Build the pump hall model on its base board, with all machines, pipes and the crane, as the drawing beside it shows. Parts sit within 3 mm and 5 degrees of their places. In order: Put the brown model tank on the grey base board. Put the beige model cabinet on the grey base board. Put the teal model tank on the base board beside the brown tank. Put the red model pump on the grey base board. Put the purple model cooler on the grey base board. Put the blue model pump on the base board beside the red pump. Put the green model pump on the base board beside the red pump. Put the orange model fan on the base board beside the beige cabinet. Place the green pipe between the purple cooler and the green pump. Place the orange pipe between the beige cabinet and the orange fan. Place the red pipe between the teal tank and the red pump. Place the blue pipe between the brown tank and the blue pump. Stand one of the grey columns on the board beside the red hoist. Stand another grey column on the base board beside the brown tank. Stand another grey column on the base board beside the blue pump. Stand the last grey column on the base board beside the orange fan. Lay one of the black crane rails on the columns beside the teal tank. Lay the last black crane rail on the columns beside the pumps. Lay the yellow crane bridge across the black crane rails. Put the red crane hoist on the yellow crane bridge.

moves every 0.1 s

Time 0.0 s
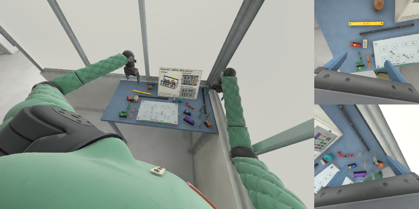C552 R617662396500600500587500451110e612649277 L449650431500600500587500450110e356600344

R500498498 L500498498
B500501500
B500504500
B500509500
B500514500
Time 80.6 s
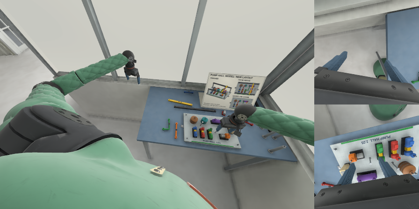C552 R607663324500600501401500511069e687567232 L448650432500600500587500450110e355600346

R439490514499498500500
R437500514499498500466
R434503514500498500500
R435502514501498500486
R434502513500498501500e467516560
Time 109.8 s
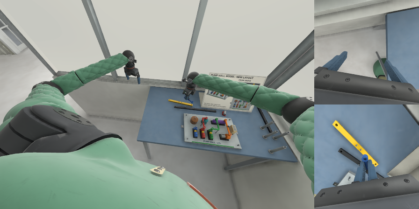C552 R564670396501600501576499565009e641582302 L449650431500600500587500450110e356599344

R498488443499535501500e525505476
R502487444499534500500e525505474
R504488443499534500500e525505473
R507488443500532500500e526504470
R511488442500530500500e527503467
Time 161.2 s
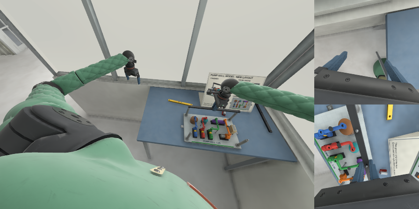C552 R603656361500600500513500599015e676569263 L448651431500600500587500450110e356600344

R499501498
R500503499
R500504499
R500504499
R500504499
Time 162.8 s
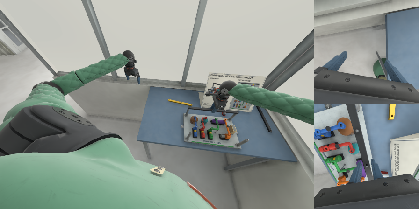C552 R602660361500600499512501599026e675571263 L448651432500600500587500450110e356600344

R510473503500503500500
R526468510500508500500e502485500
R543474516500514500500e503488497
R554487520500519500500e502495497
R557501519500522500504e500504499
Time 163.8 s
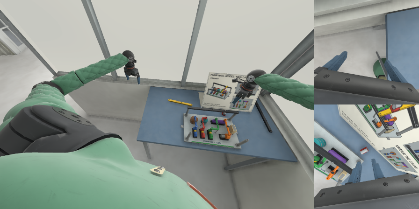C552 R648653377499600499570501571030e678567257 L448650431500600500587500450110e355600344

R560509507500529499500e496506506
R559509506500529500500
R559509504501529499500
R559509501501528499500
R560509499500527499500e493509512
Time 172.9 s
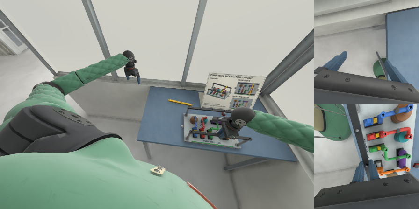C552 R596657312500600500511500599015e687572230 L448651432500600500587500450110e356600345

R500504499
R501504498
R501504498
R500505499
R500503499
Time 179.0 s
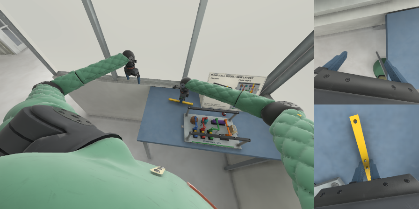C552 R554683402500600500527500596017e631592306 L449650431500600500587500450110e356600344

R502442497500501500500e508473503
R505438493500503500500e511473500
R514440485500507500500e519473493
R523450475499511501500e526478485
R532465466499516501500e532486476
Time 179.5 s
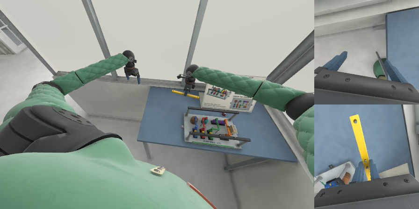C552 R560654397500600501536499593017e643577302 L449650431500600500587500450110e356600344

R537478460499521500500
R540489458500525500500
R541494457500528500500
R540498457499530500500e531504461
R540498458499530500500e529501461
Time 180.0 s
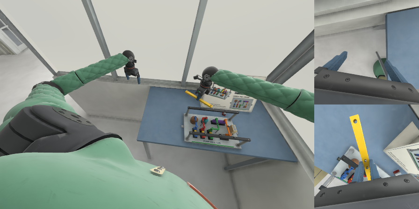C552 R579648376500600501573499568017e663575282 L449650431500600500587500450110e356600344

R539498459499530500500e527502460
R540498458500530500500e527502456
R539498458500529501500
R540498457500528501500
R540498457499527500500
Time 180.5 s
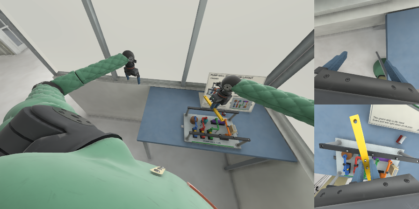C552 R600648356499600501598500522017e678575256 L448650431500600500587500450110e356600345

R540498457499525500500e519497453
R538500459500521500500
R536502462500516500500
R529506470499509500500
R519509480
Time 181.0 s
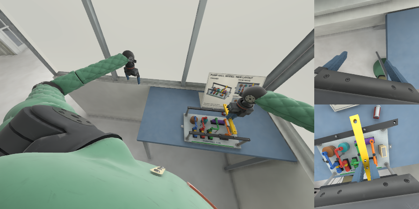C552 R619649337500600500599500488017e686574231 L448650432500600500587500450110e355600345

R508509491
R503508497
R500506499
R500504498
R501501498501500500500
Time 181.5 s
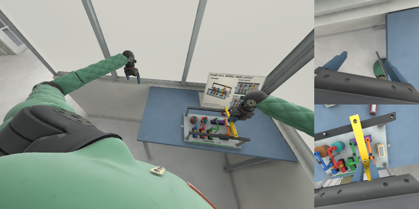C552 R620654334500600500599500488017e687576229 L448650432500600500587500450110e356600345

hold
hold
hold
R500499499
hold
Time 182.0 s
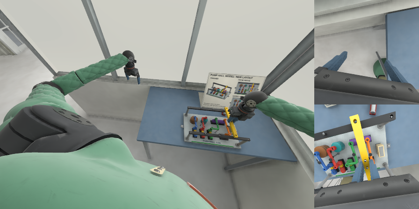C552 R621654335500600500599500488017e687576228 L448650432500600500587500450110e356600345

R500499499
hold
R500499499
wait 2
R500498498
R499498496
R498500495
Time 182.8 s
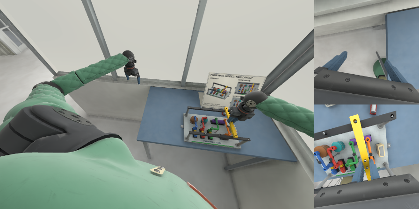C552 R620654334500600500599500488017e687576228 L448650432500600500587500450110e355600345

R499502496
R500503498
R500504499
R500504499
R500504499e498502507
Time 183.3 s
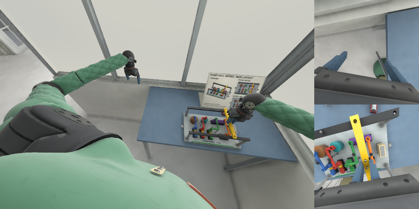C552 R620656334500600500599500488017e687577228 L448650432500600500587500450110e355600345

R500503499e498500508
hold
hold
R501499498
hold
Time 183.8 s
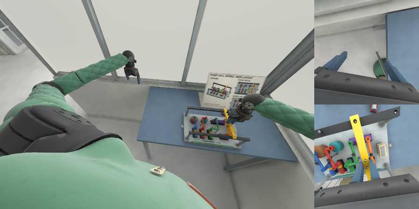C552 R620657334500600500599500488017e687576229 L448650432500600500587500450110e356600345

R500499499500500500514 L504497497
R500499499500500500511 L511494495
R501494498 L526495491
R502483498 L544500485499500501500
R513476492 L558504481
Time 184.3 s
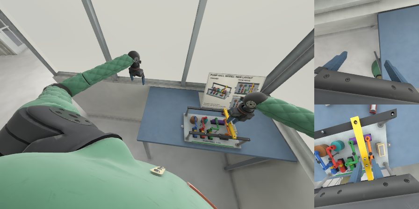C552 R621653334500600500599500488028e687575228 L462650428499600499587500451110e362606348

R533474482 L564505479498499501500
R549481473500500500513 L564505479498499501487e550531521
R559490469 L565506478e549519525
R560500468500500500525 L563505479499499501475e545506528
R561504467 L562506479498499501500e548507527
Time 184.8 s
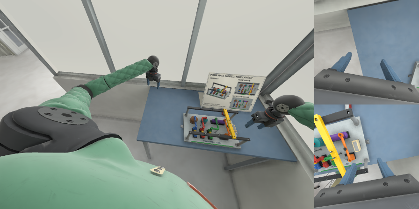C552 R647648320500600500599500488061e690569206 L495654418497600496588501452085e383617360

R558504469500500500509 L562506480498499501488e550506526
R555504471 L562507480498499500500e553508523
R547502475 L563506480498499500488e554503523
R534501481 L563507479498499501500e557503521
R519500489 L562506480498499501488e559504518
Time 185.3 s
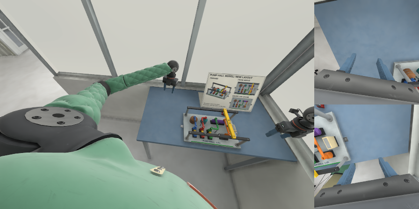C552 R671650308499600500599501488069e689565186 L528658408495600492589501454052e407619372

L563507480497499501500e560500518
R500498499 L561507481498499500491e560502514
L561506480498500500500e563508507
L561506479498500500500e566512501
L561505480498499501500e565502503
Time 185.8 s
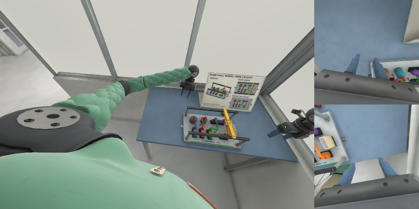C552 R672650307500600500599500488069e688565185 L560662398494599488589500454040e437622377

L562507479498499501500e565493506
L562506480498499500500e565494502
L562506480498499500500
L562506480
L563506479499499500500
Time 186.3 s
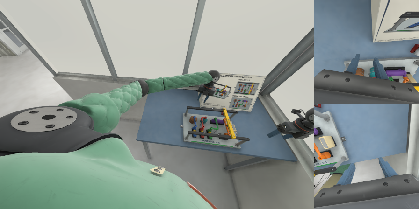C552 R671650307500600500599500488069e688565185 L593666388492598484590500456040e469620377

L563506480499499500500
L562506480499499500500e571493481
L561506481499500500500
L560506481499500500500
R498498500 L560508480
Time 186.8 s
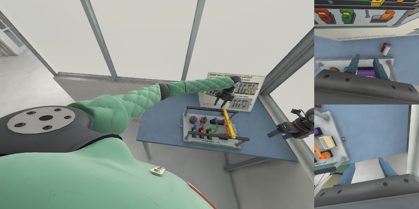C552 R671650308500600500599500488069e688565185 L626671379490598481590501457040e502618367

L551510483
L536512488
L518511495
L506510498
L500508500
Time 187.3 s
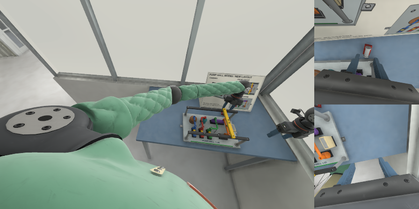C552 R670650308500600500599500488069e687565186 L639677375491598481590500457040e519616358

L498506500
L499502500
L499500499
hold
hold
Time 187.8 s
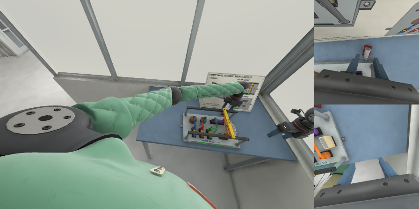C552 R671650308500600500599500488069e687565185 L639679375491598482590500457040e520616357

L498498500
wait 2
R497497500 L497497500
R497497501
L497497499
hold
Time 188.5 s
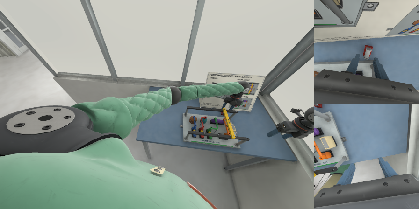C552 R670650308500600500599500488069e687565186 L639678375491598482590500457040e519617358

hold
L499500500
L499511500
L499522499499499500500e515500488
L499523498
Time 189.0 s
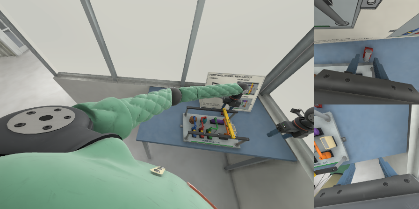C552 R670650308500600500599500488069e687565186 L639683375491598481590500457040e520618356

L500516499
L499509499
R498498499 L498505500501500500475
hold
L499498499
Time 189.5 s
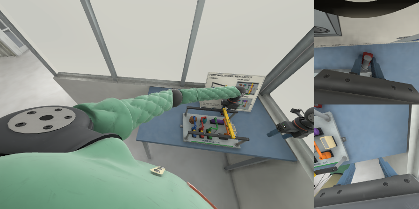C552 R670650308500600500599500488069e687565186 L639689375491598481591501458025e521619355

hold
L499497499
L499492499
L499484499
L499469500
L498456500
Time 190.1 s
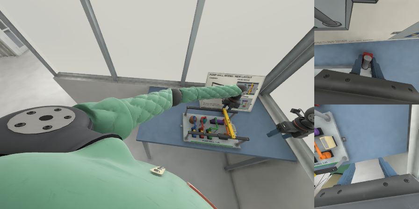C552 R670650308500600500599500488069e687565186 L639683375491598482591500458025e520617356

L498445499e505480509
L496440496499500500500e504479510
L493438489499498500500e500481511
L487443479499496500500
L480454467500492500500e487498510
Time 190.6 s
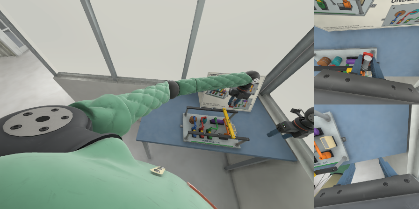C552 R670650308500600500599500488069e687565186 L637654370492598481592500460025e515610364

L475467456500489500500e480491517
L470482449499486501500e477492518
L469491447498485501500e478506509
L470499449498486500500e482518500
L473501453499489500500e485506504
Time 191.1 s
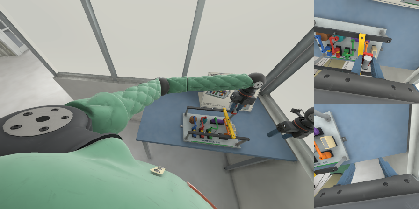C552 R670649308500600500599500488069e688565186 L624645346497598480598500482025e501612371

L479505465499493501500e490499505
L487509478
L493511489
L497509496
L498506499
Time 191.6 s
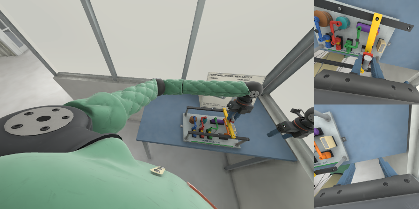C552 R670650308500600500599500488069e688565186 L618649336497598479599500488025e497614373

L498504499
hold
hold
hold
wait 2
L500499499
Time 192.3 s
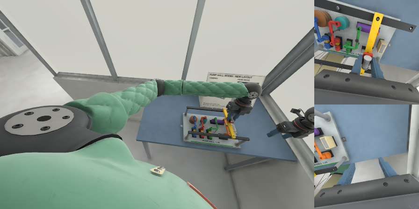C552 R670650308500600500599500488069e688565186 L618651336497598479599500488025e496614372

hold
hold
L498498499
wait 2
L498500499501500499500
L498501499
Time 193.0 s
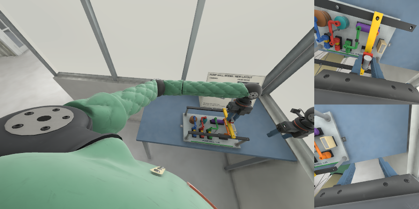C552 R670650308500600500599500488069e688565186 L618651335497598479599500488025e496614372

L498502500
L498502500
L498503500
L498503500
L499503500
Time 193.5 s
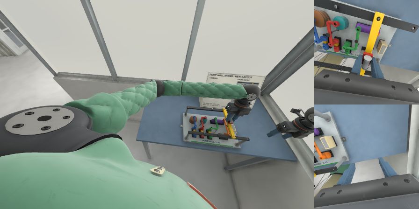C552 R670650308500600500599500488069e688565186 L618653335498598480599500488025e496615372

L499502500
hold
hold
L499499499500500500515
L499499499500500500511
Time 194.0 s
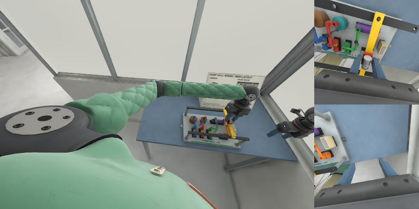C552 R670650308500600500599500488069e688565186 L618654335498598479599500488040e496616372

hold
hold
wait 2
L498497500
L498489500
L497479499500500500540
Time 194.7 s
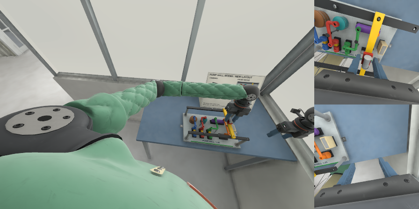C552 R670650308500600500599500488069e688565186 L618653335498598479599500488036e496615372

L489466498502500499540
L477457496505500499540e493478515
L464456495508500499540e484460526
L457459494510500499540e480456527
L455463495511500499534e478450527
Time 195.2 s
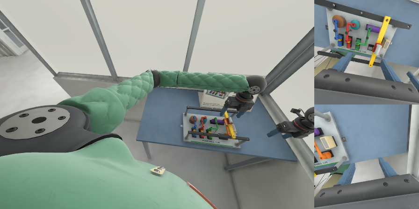C552 R670650308500600500599500488069e688565186 L605634334500599490599499488095e488601382

L458469494510500499500e481458521
L467476495506500500500e486473513
L477484495502500501500e491481508
L488491498e497486505
hold
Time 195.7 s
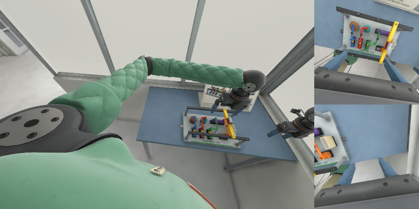C552 R671650308500600500599500488069e688565186 L591623331500600500599500488110e481585389

L498499500500500500500
L499498500
hold
L498499499
hold
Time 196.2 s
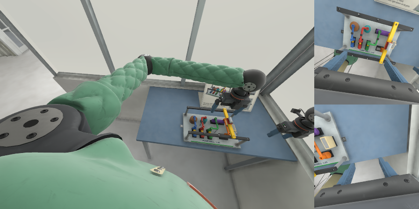C552 R671649308500600500599500488069e688565186 L591623331500600500599500488110e480585389

hold
hold
hold
hold
hold
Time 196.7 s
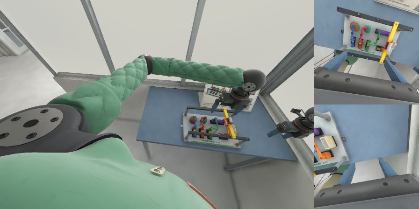C552 R671649308500600500599500488069e688565186 L591623331500600500599500488110e480585389

done
